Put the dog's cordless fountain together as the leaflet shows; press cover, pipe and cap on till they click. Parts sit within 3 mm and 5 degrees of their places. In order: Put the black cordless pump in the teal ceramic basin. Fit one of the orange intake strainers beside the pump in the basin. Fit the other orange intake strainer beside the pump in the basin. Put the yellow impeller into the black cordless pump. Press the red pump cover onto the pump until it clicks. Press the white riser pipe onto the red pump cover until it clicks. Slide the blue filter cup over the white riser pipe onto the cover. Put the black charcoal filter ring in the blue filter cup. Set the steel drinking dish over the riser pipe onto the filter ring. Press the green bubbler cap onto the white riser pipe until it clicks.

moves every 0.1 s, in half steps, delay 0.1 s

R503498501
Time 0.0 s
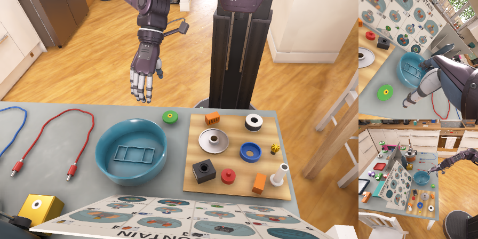C550 R476603364500600500468500405080t513490603i518589604m503590605r489590602l476588586e451559446

B504503500
B515511500
R504500498 B528520499
B537526499
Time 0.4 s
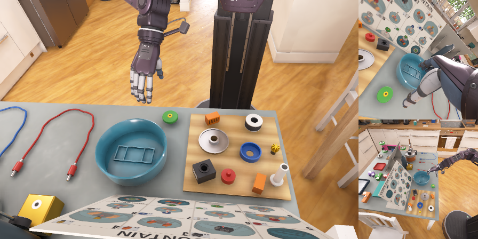C550 R477603362500600499468499405080t513490603i518589604m503590605r489590602l476588586e452559444

B540528499
B534524500
B521515500
hold
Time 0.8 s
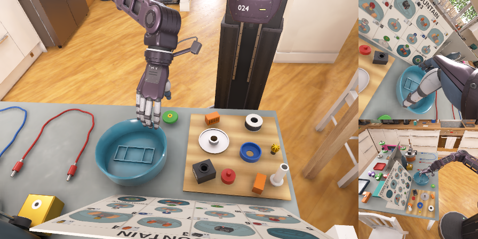C550 R483604341500600501468501405080t513490603i518589604m503590605r489590602l476588586e457559426

hold
hold
hold
hold
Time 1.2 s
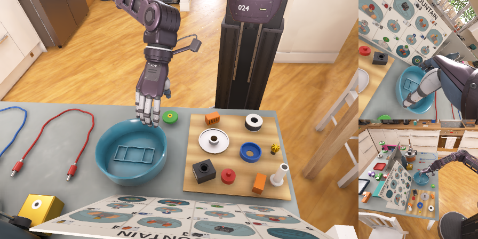C550 R482603343500600499468500405080t513490603i518589604m503590605r489590602l476588586e457559425

hold
hold
hold
hold
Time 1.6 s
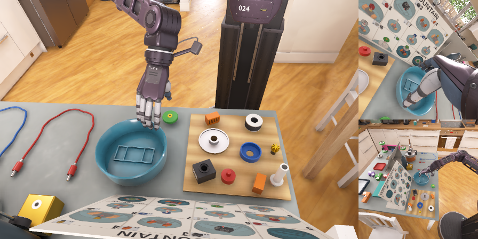C550 R483603342500600500468500405080t513490603i518589604m503590605r489590602l476588586e457559424

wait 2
Rr500499500
Ri501500500r500485501l500495502
Ri502500500m501500500r501459492l503472506
Rm502500500r502448467l506450491
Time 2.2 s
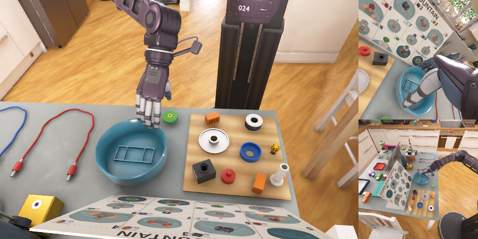C550 R483603342500600500468500405080t513490603i518589604m503590605r490580603l477584588e457559424

Rr502463457l506453467
Rr501486465l501475462
Rl501495475
Rr500500495l500501491
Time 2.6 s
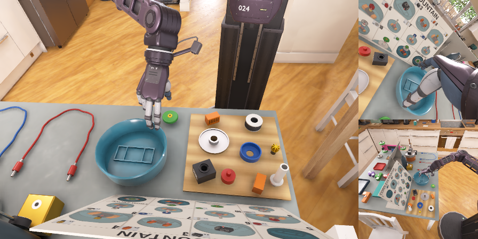C550 R483603342500600500468500405080t513490603i520589604m505590605r491534560l482532556e457559424

Rr500500498l500500496
R505498502499500498500r500500498
R512500502499502492500
R523500499499504483500
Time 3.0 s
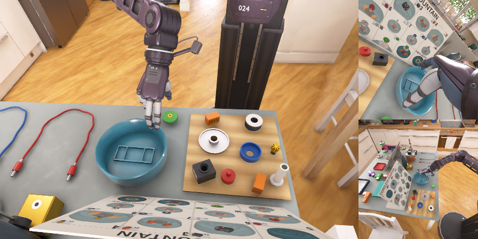C550 R483603342501600500468500405080t513489603i520589604m505590605r491534556l481532550e457559424

R536500498501508471500e500500500
R549498497501510461500e504498494
R559494496503514451500e503496497
R570488496503520440500e504502494
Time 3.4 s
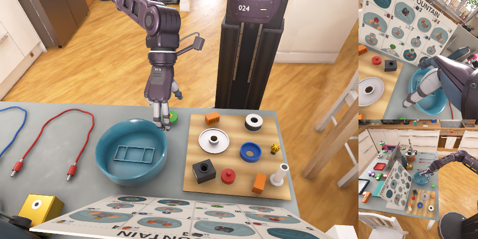C550 R491604341522598499463508407080t513489603i520589604m505590605r491534555l481532550e458559424

R579476492504524429500e501504497
R583466491508528418500e501508497
R585452485512534410500e504502494
R582440482517538402500e505504491
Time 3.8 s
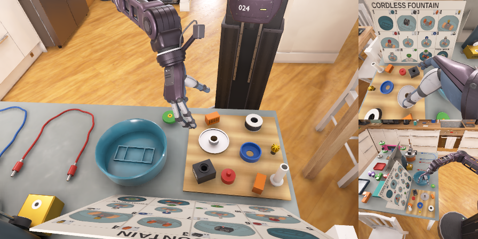C550 R508598339567575495458532415080t513489603i520589604m505590605r491534555l481532550e458560423

R573422477522542395500e505506491
R559406470529548385500e505506491
R540400461536550380500e504506494
R519394453541552376500e504508494
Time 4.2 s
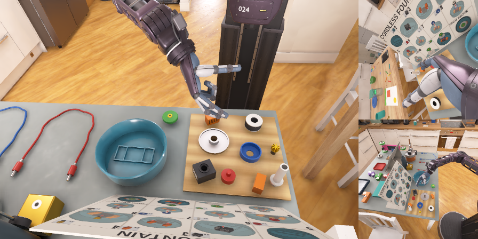C550 R522580333596514476474572436080t513489603i520589604m505590605r491534555l481532550e459561421

R496396445548552368500
R473408442556552365500
R448424440559550364500
R428442439562550360500
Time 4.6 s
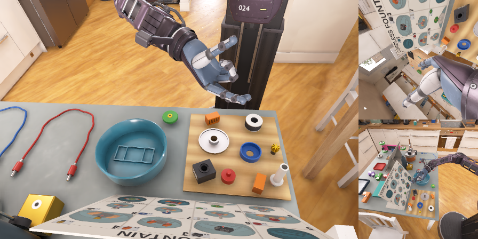C550 R518559321563452439532588464080t513489603i520589604m505590605r491534555l481532550e460563419

R418468441565548357500
R428490448568544358500
R453510457568536360500e513488484
R487524469568528364500e518496477
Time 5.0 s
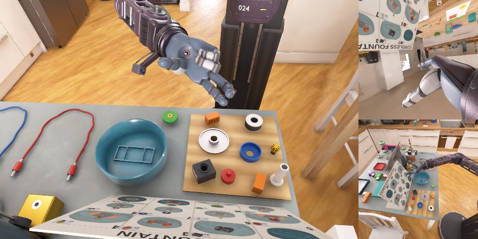C550 R500553308490462408589538475080t513489603i520589604m505590605r491534555l481532550e462563418

R514540477570524370500
R532548488570522379500
R546554500571522387500
R557558511572520393500
